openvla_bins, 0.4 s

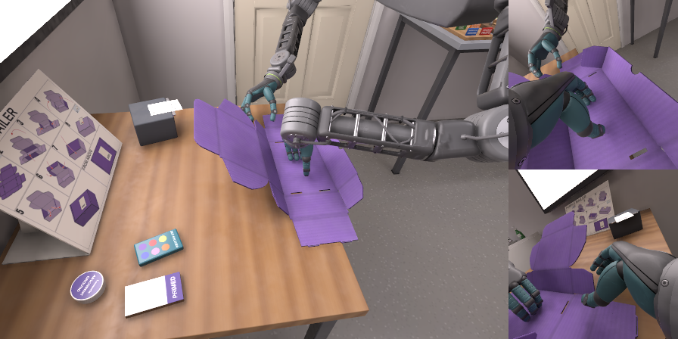R 23 -158 895, 12 96 -26, -98 7 -21, 52, tips 15 13 124, 21 80 125, 4 80 125, -12 81 122. L 130 -17 779, 18 75 64, 10 63 -77, 52, tips 15 -13 124, 21 -80 126, 4 -80 125, -12 -81 122. Base. Camera 1275, 2 -72 -69

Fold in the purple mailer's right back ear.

172 134 110 128 128 128 138 128 128 128 128 128 128 128 128 128 128 128 128 128 128 128 128 128 128 143 128 128 128 128 128 128 128 128 128 128 128 128 128 128 128
